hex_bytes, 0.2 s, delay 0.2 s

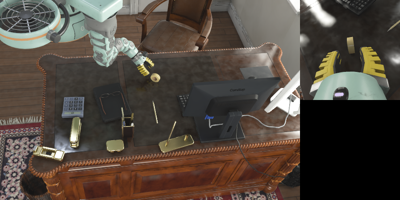R 106 1431 1327, 71 63 -31, -40 1 -92, 47. Camera 1503, 6 79 61, 100 -8 0

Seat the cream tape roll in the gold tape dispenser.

7E08178B78008008007AF
